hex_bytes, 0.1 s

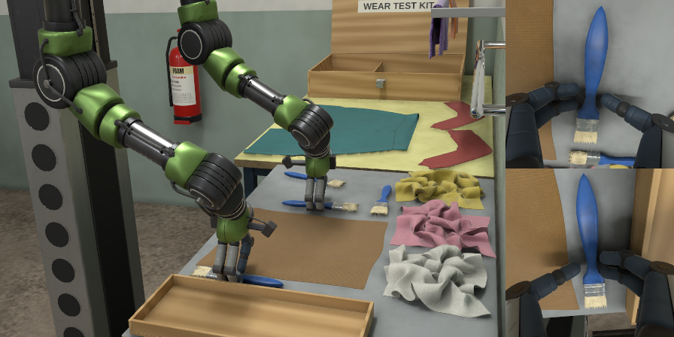R -59 598 1058, 0 100 0, -36 0 -93, 24, tips 0 -20 130, 12 21 131, -12 21 132. L 130 603 1388, 0 100 0, 28 0 96, 28, tips 0 23 130, 12 -21 131, -12 -22 131. Base. Camera 1405, -2 34 94, 100 5 0

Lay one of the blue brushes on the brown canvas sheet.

7FA7F580B800800800CEA800800800800800800800800800800800800800800800C88800800800800800800800800800800800800
